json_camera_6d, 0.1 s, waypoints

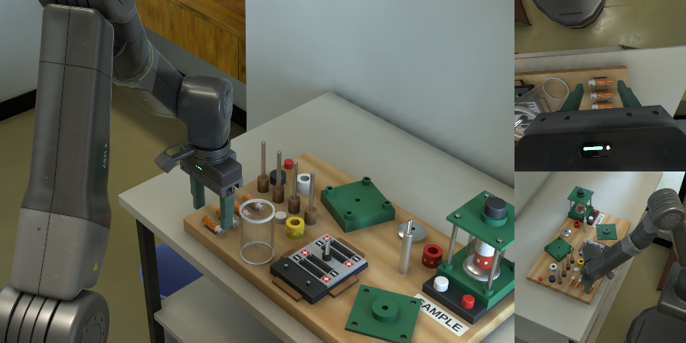R -78 69 1381, 0 81 59, -68 -43 59, 64. Base. Camera 946, 0 -80 -59
{"arm": {"position": [-0.078, 0.069, 1.381], "rotation": [-0.736, 0.403, -0.544, -0.677, -0.435, 0.593], "gripper": 0.064}, "base": [0.000, 0.000, 0.000]}

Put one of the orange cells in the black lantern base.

{"arm": {"position": [-0.077, 0.078, 1.387], "rotation": [-0.734, 0.404, -0.546, -0.679, -0.434, 0.592], "gripper": 0.064}, "base": [0.001, -0.001, 0.001]}
